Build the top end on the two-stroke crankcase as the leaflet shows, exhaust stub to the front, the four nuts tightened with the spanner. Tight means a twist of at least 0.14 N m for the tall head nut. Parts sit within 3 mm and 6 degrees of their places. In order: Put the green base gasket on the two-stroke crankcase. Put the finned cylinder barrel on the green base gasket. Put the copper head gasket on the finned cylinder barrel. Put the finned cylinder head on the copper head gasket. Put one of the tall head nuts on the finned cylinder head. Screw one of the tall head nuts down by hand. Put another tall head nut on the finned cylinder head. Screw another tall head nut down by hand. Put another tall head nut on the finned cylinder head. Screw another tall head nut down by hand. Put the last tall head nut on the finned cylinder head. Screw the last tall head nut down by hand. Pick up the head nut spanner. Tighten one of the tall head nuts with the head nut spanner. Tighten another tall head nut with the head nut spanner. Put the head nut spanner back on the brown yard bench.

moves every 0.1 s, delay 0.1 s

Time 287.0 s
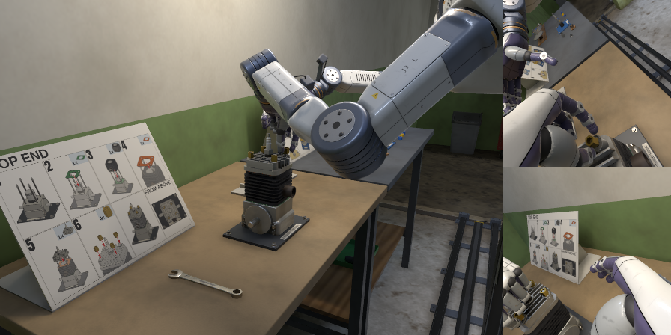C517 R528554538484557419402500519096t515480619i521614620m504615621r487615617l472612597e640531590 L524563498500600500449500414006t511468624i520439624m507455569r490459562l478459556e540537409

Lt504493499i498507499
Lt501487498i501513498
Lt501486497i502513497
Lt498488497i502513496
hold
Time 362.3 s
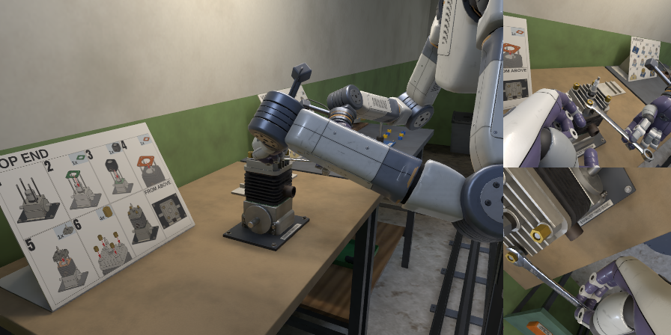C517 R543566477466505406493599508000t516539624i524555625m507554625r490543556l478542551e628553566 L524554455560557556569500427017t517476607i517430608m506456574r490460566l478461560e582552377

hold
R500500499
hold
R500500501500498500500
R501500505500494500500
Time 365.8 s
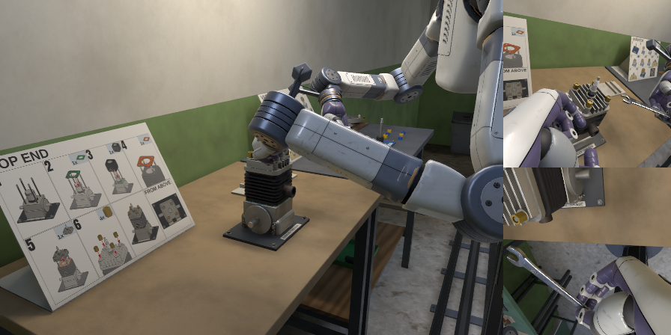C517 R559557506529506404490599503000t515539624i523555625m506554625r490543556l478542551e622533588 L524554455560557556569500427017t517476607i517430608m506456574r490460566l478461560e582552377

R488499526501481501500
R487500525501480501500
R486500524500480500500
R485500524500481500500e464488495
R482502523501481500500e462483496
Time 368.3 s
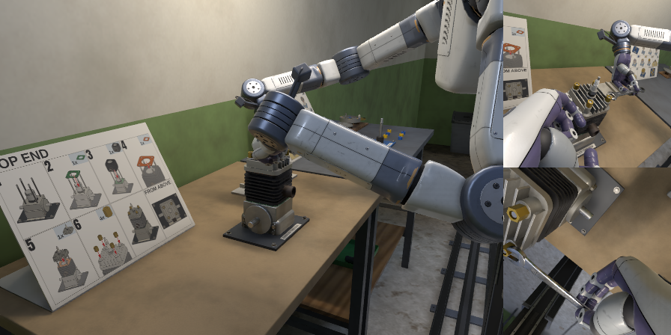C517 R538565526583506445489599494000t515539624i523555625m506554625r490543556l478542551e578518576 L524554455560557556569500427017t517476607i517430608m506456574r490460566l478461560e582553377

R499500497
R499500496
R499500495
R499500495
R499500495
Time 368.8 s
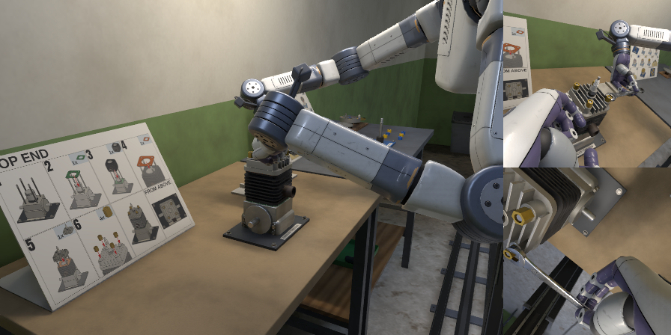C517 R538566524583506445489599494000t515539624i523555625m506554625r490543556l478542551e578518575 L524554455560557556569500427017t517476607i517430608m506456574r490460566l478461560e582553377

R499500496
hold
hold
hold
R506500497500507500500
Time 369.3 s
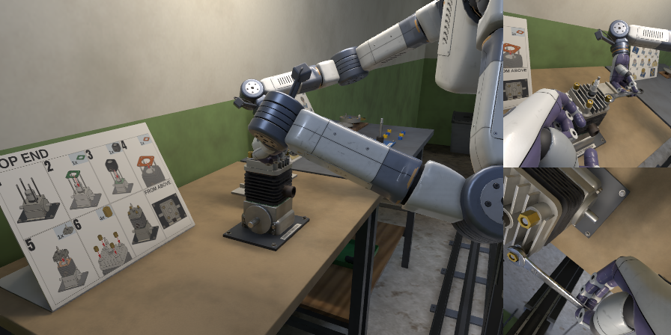C517 R538566523583506445489599494000t515539624i523555625m506554625r490543556l478542551e577518575 L524554455560557556569500427017t517476607i517430608m506456574r490460566l478461560e582553377

R513500494500514500500
R517500492500518500500
R516499491500518500500
R515499490500518500500
R515500489500518500500
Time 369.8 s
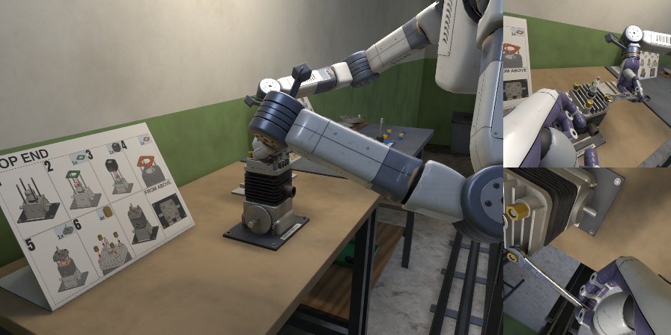C517 R544566518565506424488599498000t515539624i523555625m506554625r490543556l478542551e592521585 L524554455560557556569500427017t517476607i517430608m506456574r490460566l478461560e582553377

R514500488499518500500
R513500488499519500500e531498517
R513500487500519500500
R511500487500517500500
R507500490500511500500
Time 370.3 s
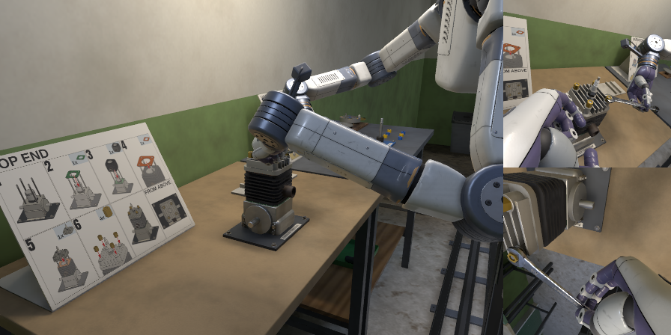C517 R549566511538506408488599502000t515539624i523555625m506554625r490543556l478542551e607521593 L524554455560557556569500427017t517476607i517430608m506456574r490460566l478461560e582552377

hold
hold
hold
R498500503500495500500
R496500506500492500500
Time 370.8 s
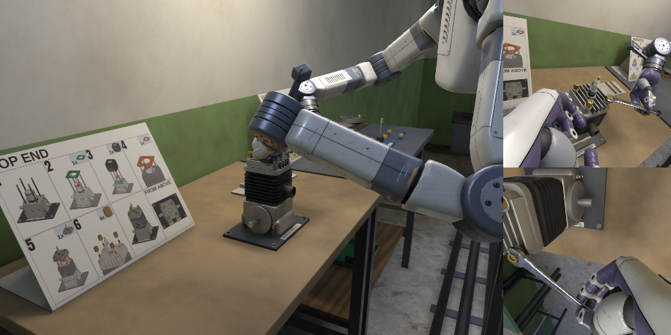C517 R549566511536506407488599502000t515539624i523555625m506554625r490543556l478542551e608521593 L524554455560557556569500427017t517476607i517430608m506456574r490460566l478461560e582552377

hold
R498499502500497500500
hold
hold
hold
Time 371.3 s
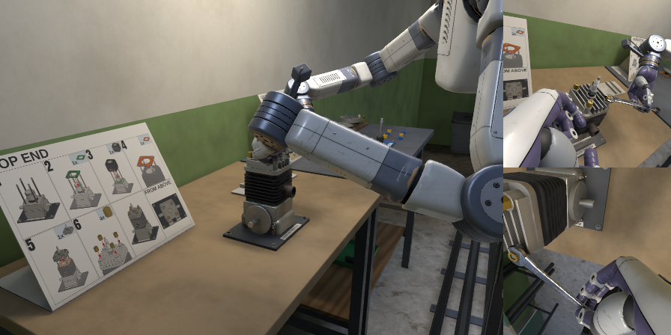C517 R549565512542506409488599501000t515539624i523555625m506554625r490543556l478542551e605521592 L524554455560557556569500427017t517476607i517430608m506456574r490460566l478461560e582552377

R504501495500506500500
R507501490500512500500
R509500487500516500500
R508499487500516501500
R508499486500515501500
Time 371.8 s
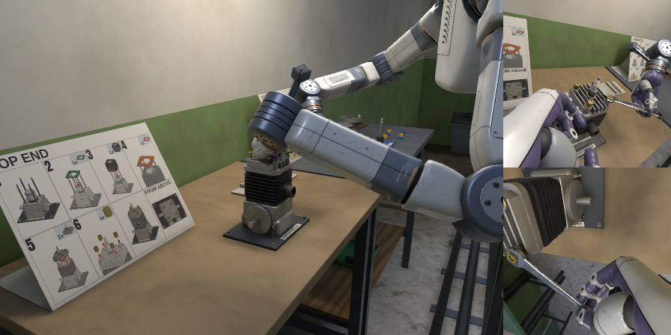C517 R551566508524506403488599504000t515539624i523555625m506554625r490543556l478542551e613521595 L524554455560557556569500427017t517476607i517430608m506456574r490460566l478461560e582552377

R506500486500514500500
R504500491500509499500
R502500496499504500500
R501500499i499493498m500497499
hold
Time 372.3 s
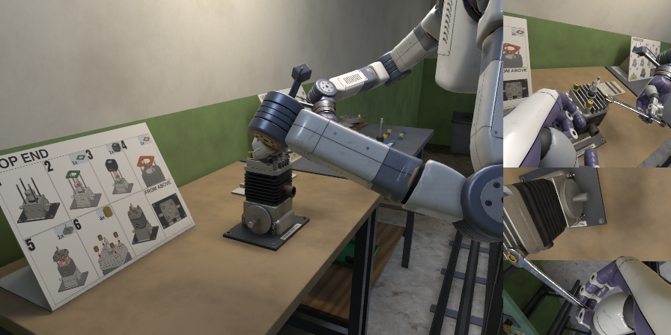C517 R552566504511506401489599504000t515539624i523555625m506554625r490543556l478542551e618521596 L524554455560557556569500427017t517476607i517430608m506456574r490460566l478461560e582552377

hold
R499499503500496500500
R498499506500492500500
R498500505
R499500502500497500500
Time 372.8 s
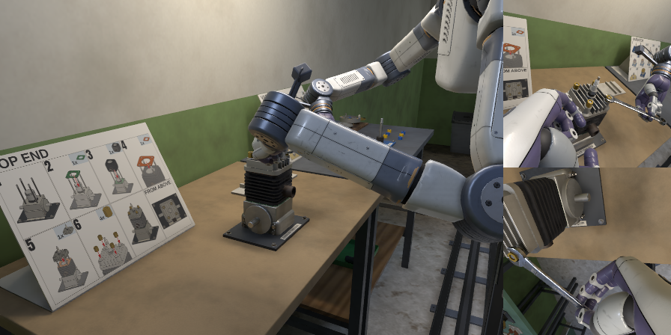C517 R551565506518505402488599503000t515539624i523555626m506554625r490543556l478542551e616521595 L524554455560557556569500427017t517476607i517430608m506456574r490460566l478461560e582552377

hold
hold
hold
R501500500
R502500501
R504500502
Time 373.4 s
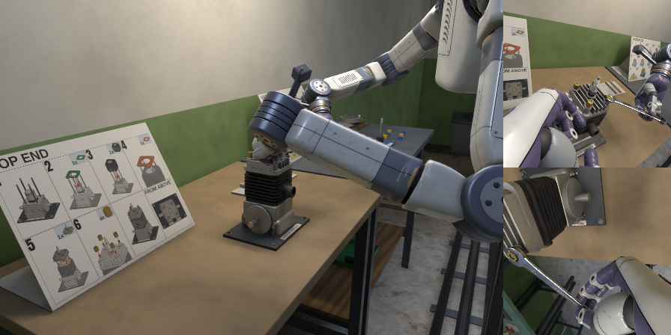C517 R552565506518506402488599504000t515539624i523555626m506554625r490543556l478542551e616521595 L524554455560557556569500427017t517476607i517430608m506456574r490460566l478461560e582552377

R505500503
R505500503
R505500503
R504500502
hold
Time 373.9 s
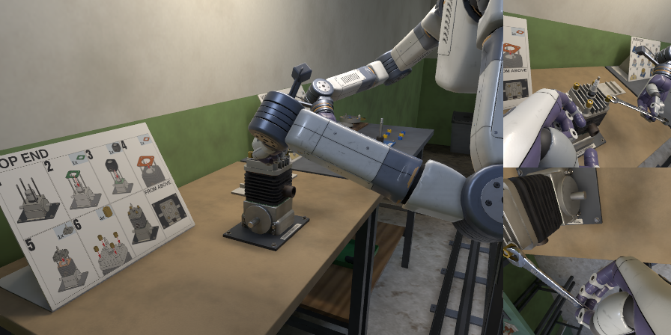C517 R554565507518506402488599504000t515539624i523555626m506554625r490543556l478542551e618520597 L524554455560557556569500427017t517476607i517430608m506456574r490460566l478461560e582552377

hold
hold
R509498503
R516495507
R518484508
R513472506
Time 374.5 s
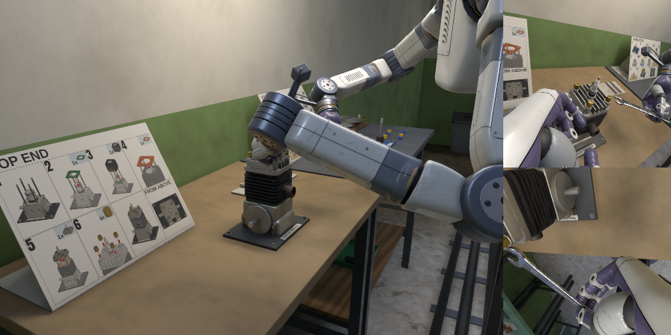C517 R559563509518506402488599504000t515539624i523555626m506554625r490543556l478542551e623517599 L524554455560557556569500427017t517476607i517430608m506456574r490460566l478461560e582552377

R506468503
R502470502
R500476501
R500481500
R500490500
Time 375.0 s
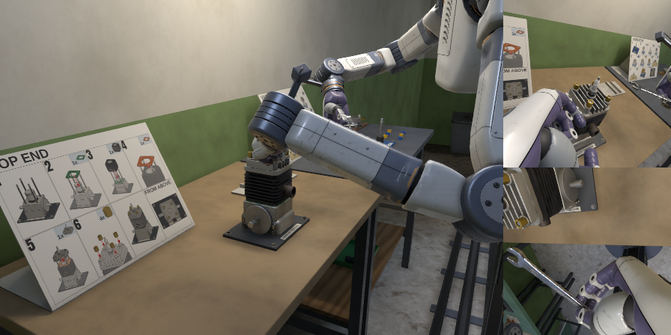C517 R561549510518506402488599504000t515539624i523555626m506554625r490543556l478542551e625511602 L524554455560557556569500427017t517476607i517430608m506456574r490460566l478461560e582552377

R500496500
hold
hold
hold
B500500503
B500501510
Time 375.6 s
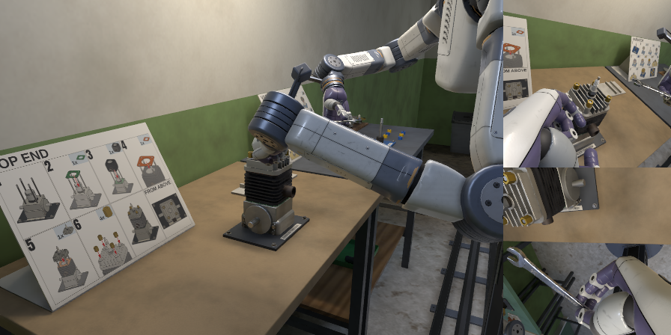C517 R560548510518506402488599504000t515539624i523555626m506554625r490543556l478542551e624511602 L524554455560557556569500427017t517476607i517430608m506456574r490460566l478461560e582552377

B501503521
R500500499 B501504533
B501505544
B502506555
B503508563
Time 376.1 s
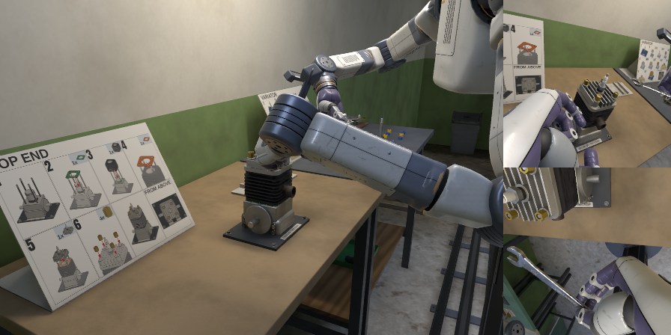C517 R555548500529506404488599502000t515539624i523555626m506554625r490543556l478542551e605511598 L525554441553557562576500435017t517476607i517430608m506456574r490460566l478461560e593552369

B503509570
B504509575
B505509579
B506509581
B506508581
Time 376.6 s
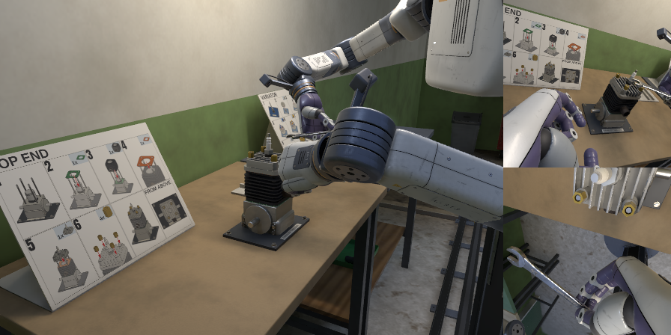C517 R545548474553506416488599499000t515539624i523555626m506554625r490543556l478542551e567511581 L532554409534557574591500458017t517476607i517430608m506456574r490460566l478461560e617552358

B506508580
B506507576
B507507572
B506506566
B506505558
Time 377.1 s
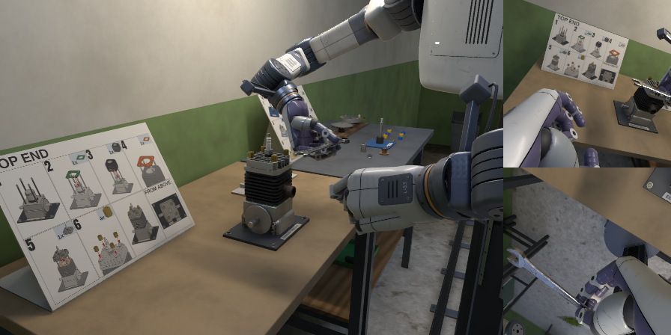C517 R542548445574506433489599496000t515539624i523555626m506554625r490543556l478542551e534511555 L547554379513557581599500485017t517476607i517430608m506456574r490460566l478461560e642552353

B505503549
B504502537
B502502527
B501501515
hold
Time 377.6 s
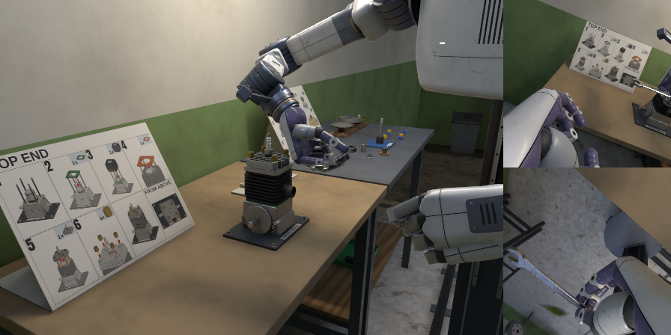C517 R543549431583506445490599494000t515539624i523555626m506554625r490543556l478542551e521511540 L557554366501557582600500499017t517476607i517430608m506456574r490460566l478461560e654552354

hold
hold
hold
hold
hold
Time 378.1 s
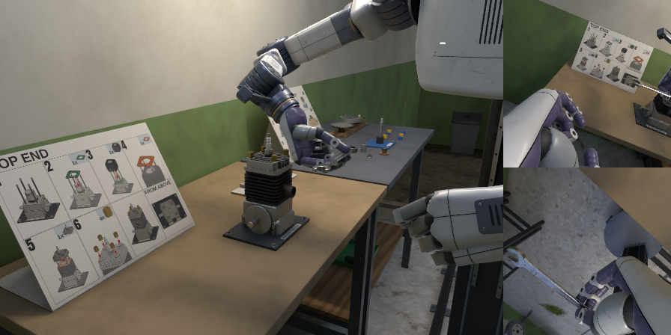C517 R543548431583506445489599494000t515539624i523555626m506554625r490543556l478542551e521511541 L557554366501557582600500499017t517476607i517430608m506456574r490460566l478461560e653552354

R495501502500496500500
R488502506500491500500
R481503509500486500500
R478503510500483500500
R476504511500481500500
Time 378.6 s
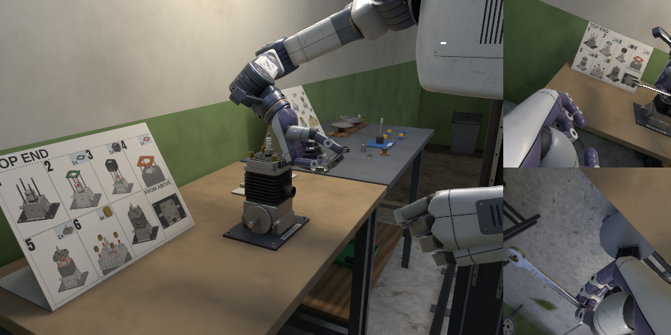C517 R538549434590506457490599493000t515539624i523555626m506554625r490543556l478542551e518512536 L557554366501557582600500499017t517476607i517430608m506456574r490460566l478461560e653552354

R475504511500480500500
R475504512500479500500
R476504512500479500500
R476504512500479501500
R476504512500479501500
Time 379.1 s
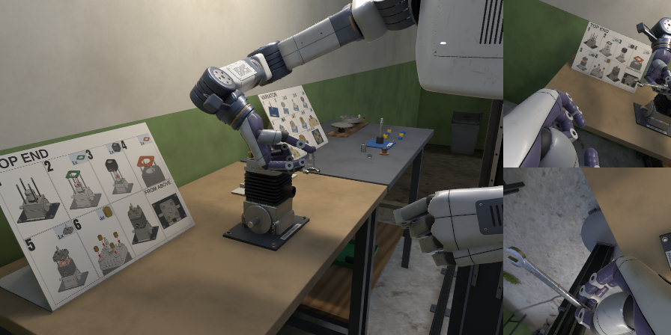C517 R526551441599505491494599490000t515539624i523555626m506554625r490543556l478542551e512514523 L557554366501557582600500499017t517476607i517430608m506456574r490460566l478461560e653552354

R476504512500479501500e488495473
R477505512500479500500e486488473
R476505512500479500500e485482473
R476504512500480500500e485480473
R477504512500480501500e487480473
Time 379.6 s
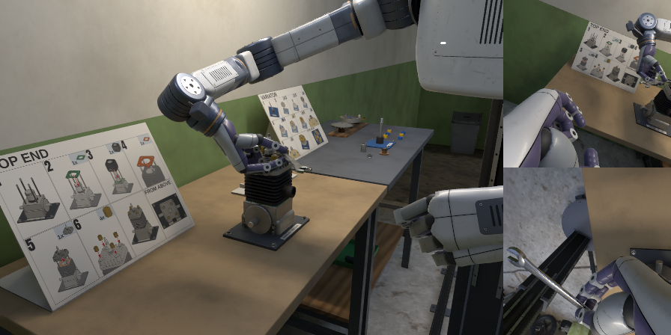C517 R514554449596506526497599488000t515539624i523555626m506554625r490543556l478542551e505508510 L557554366501557582600500499017t517476607i517430608m506456574r490460566l478461560e653552354

R477504512500479501500e489480473
R478504513500479501500e490480473
R478504513500480500500e492481474
R478504513500479500500e494481475
R478505513500479501500e495482476
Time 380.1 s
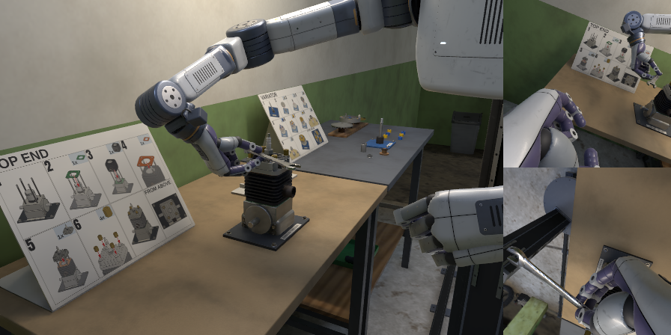C517 R502556457582506558501599488000t515539624i523555626m506554625r490543556l478542551e501498496 L557554366501557582600500499017t517476607i517430608m506456574r490460566l478461560e654552354

R478505513500479501500e496483476
R478504513499480500500t499508498i499492497e497483478
R478504513499479500500e498486480
R478504513500479501500e500491487
R479504514500479501500e499496490
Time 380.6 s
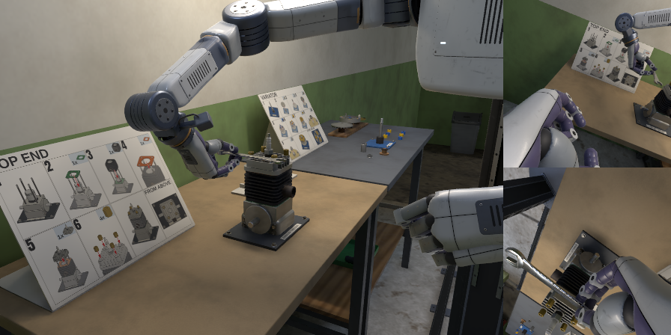C517 R490558465556506583505599489000t515539625i524554625m506554625r490543556l478542551e499491486 L557554366501557582600500499017t517476607i517430608m506456574r490460566l478461560e654552354

R479504514500480500500
R479504514500480500500
R479504515500480500500
R480504515499479500500t500509497
R480504515499479500500
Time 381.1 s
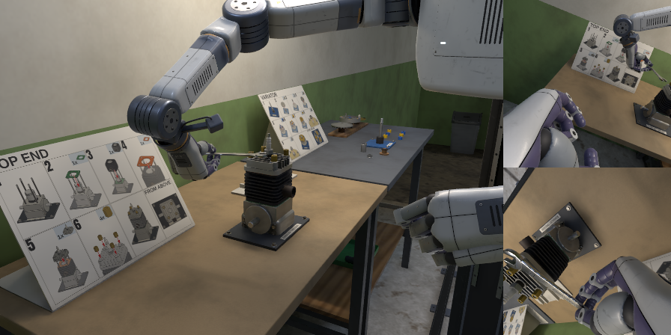C517 R478560473524506597508599491000t515539625i524554625m506554625r490543556l478542551e499490486 L557554366501557582600500499017t517476607i517430608m506456574r490460566l478461560e654552354

R479504515500480500500
R480504515500480500500
R484505515500482500500
R491506514500485500500
R502507512500490500500
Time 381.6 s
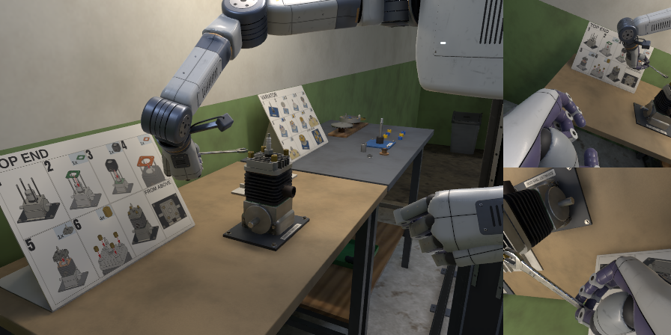C517 R467563480491507599511599494000t515539625i524554625m506554625r490543556l478542551e499488491 L557554366501557582600500499017t517476607i517430608m506456574r490460566l478461560e654552354

R510506510
R509504506
hold
R501500500500500500500
R500500500
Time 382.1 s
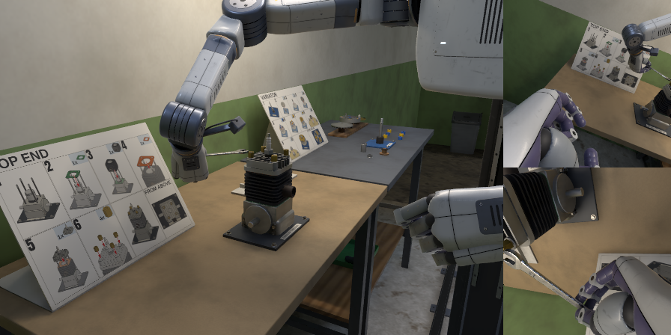C517 R469565484484507598511599495000t515539625i524554625m506554625r490543556l478542551e499487494 L558554366501557582600500499017t517476607i517430608m506456574r490460566l478461560e654552354

hold
R500500501500500501500t501509497
R501501501500500502500
R502502502499500503500
R502502502499500503500
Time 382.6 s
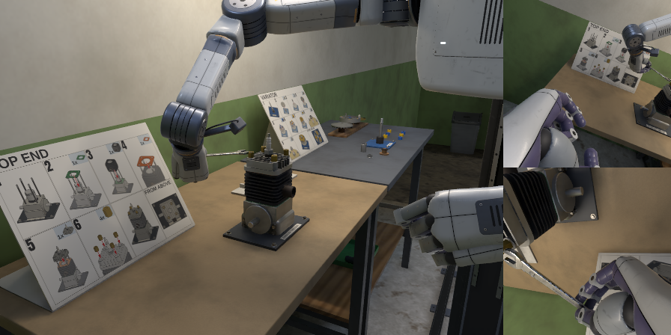C517 R469565484484506598509599495000t515539625i524554625m506554625r490543556l478542551e499487495 L557554366501557582600500499017t517476607i517430608m506456574r490460566l478461560e654552354

R502502502500500503500
hold
R502500500
R502499500
R502500501
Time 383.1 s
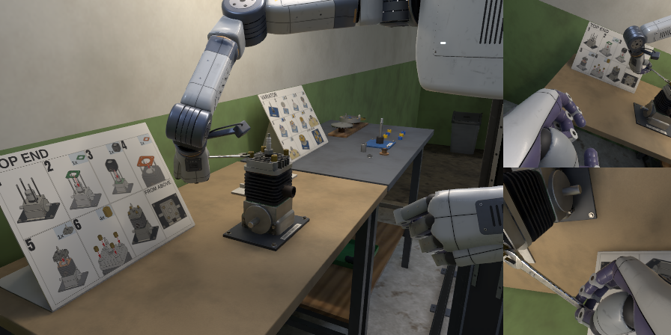C517 R470566485483506598505600495000t515539625i524554625m506554625r490543556l478542551e499487496 L557554366501557582600500499017t517476607i517430608m506456574r490460566l478461560e654552354

R502500501
R502500502
R503500502
R504500502
R505500502
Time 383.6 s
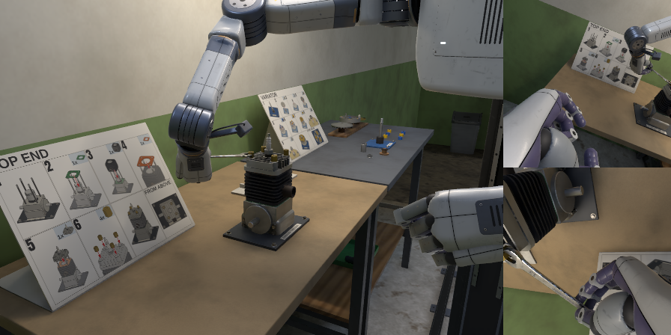C517 R472566485484506598505600495000t515539625i524554625m506554625r490543556l478542551e499487497 L557554366501557582600500499017t517476607i517430608m506456574r490460566l478461560e654552354

R504499502
R504499502
R503500501
hold
hold
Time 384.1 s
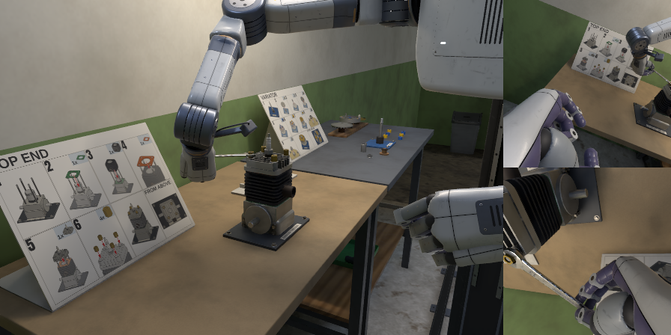C517 R473566486484506598505600495000t515539625i524554625m506554625r490543556l478542551e499487498 L557554366501557582600500499017t517476607i517430608m506456574r490460566l478461560e654552354

hold
R498500507500507500500
R496500514500514500500
R495500518500518500500
R496500518500518500500
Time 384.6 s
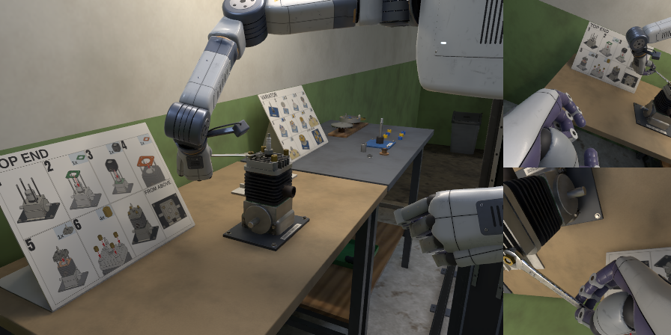C517 R473566490499506600504600494000t515539625i524554625m506554625r490543556l478542551e499488500 L557554366501557582600500499017t517476607i517430608m506456574r490460566l478461560e654552354

R498500519500518500500
R499499518500517500500
R500499518500517500500
R501500519500518500500e501502508
R502500519500518500500
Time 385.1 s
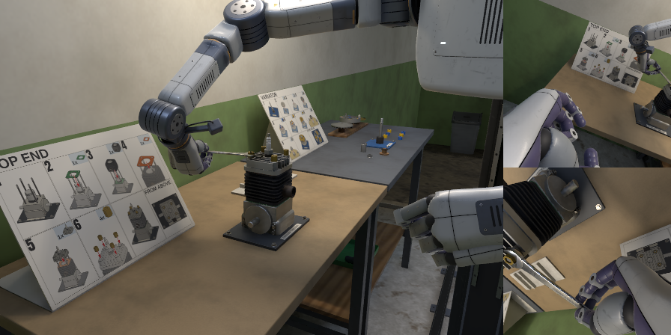C517 R474566499529506595502600493000t515539625i524554625m506554625r490543556l478542551e500490504 L557554366501557582600500499017t517476607i517430608m506456574r490460566l478461560e654552354

R503500517500517500500
R503500511500511500500
R501500505
hold
hold
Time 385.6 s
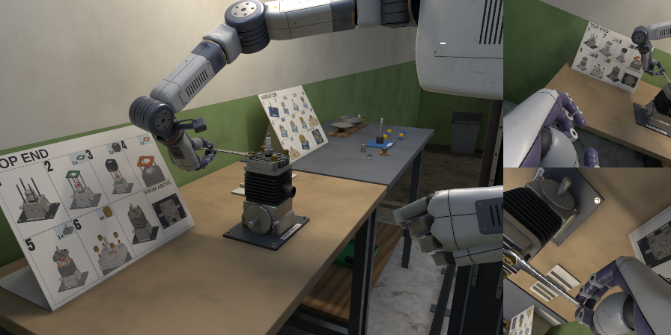C517 R475566504545506589501600492000t515539625i524554625m506554625r490543556l478542551e500491507 L557554366501557582600500499017t517476607i517430608m506456574r490460566l478461560e653552354

R500500496500495500500
R499500493500492500500
hold
hold
R500499499
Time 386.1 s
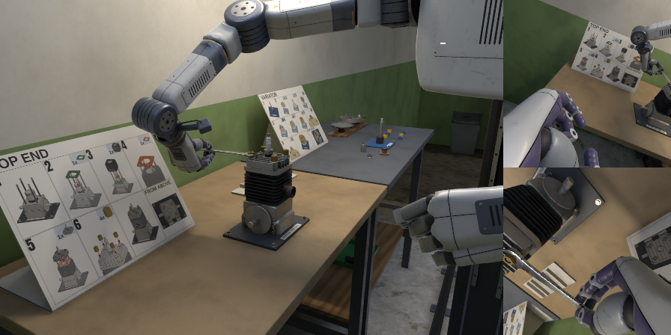C517 R475566502538506592501600493000t515539625i524554625m506554625r490543556l478542551e500491506 L557554366501557582600500499017t517476607i517430608m506456574r490460566l478461560e653552354

hold
hold
R502500506500505500500
R503500511500511500500t502509497
R504500515500515500500
R505500515500515500500
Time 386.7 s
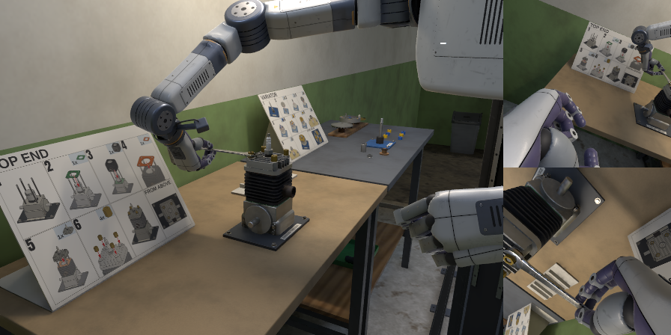C517 R475565504547506588501600493000t515539625i524554625m506554625r490543556l478542551e501492508 L557554366501557582600500499017t517476607i517430608m506456574r490460566l478461560e654552354

R504500510500510500500
hold
hold
hold
R499500497500496500500
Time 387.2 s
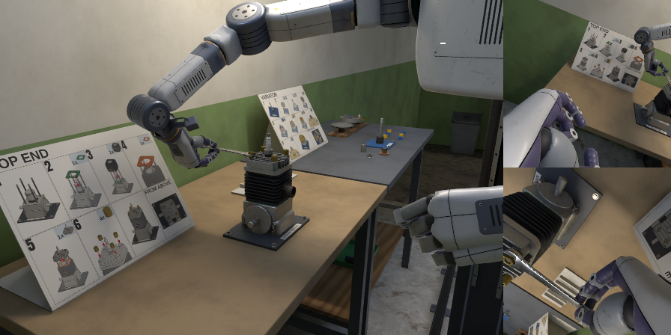C517 R477565507557506582500600492000t515539625i524554625m506554625r490543556l478542551e501492510 L557554366501557582600500499017t517476607i517430608m506456574r490460566l478461560e653552354

R498500494500492500500
R499500494499493500500
hold
hold
hold
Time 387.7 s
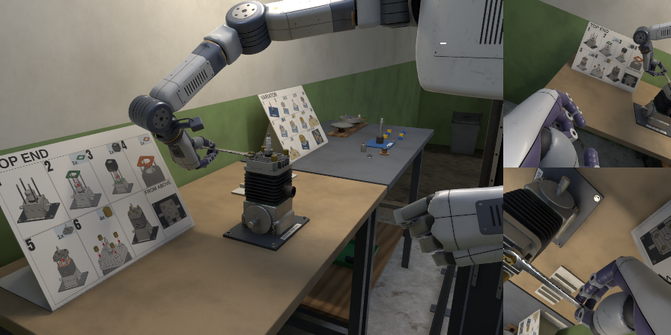C517 R476566506550507586500600492000t515539625i524554625m506554625r490543556l478542551e501492509 L557554366501557582600500499017t517476607i517430608m506456574r490460566l478461560e653552354

R500499500
hold
hold
R500499500
hold
hold
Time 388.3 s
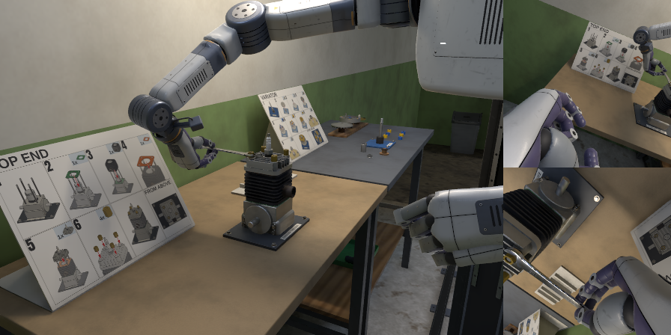C517 R476565506550507586500600492000t516539625i524554625m506554625r490543556l478542551e501492509 L557554366501557582600500499017t517476607i517430608m506456574r490460566l478461560e653552354

hold
R503500505500505500500
R505500510500511500500
R506500514500515499500e502499508
R507500514500515499500e502501509
R508499513501514500500
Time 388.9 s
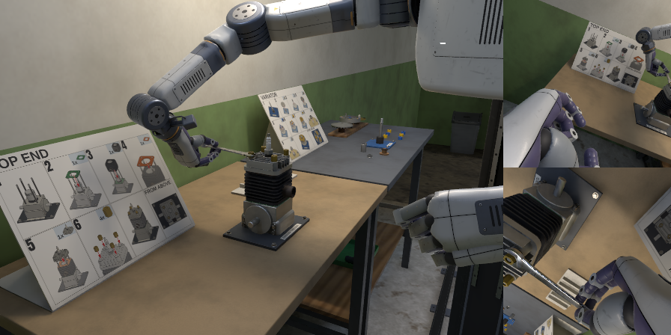C517 R478565510564507576499600492000t516539625i524554625m506554625r490543556l478542551e502492512 L557554366501557582600500499017t517476607i517430608m506456574r490460566l478461560e654552354

R508499513501513500500
R506500508500509500500
hold
hold
hold
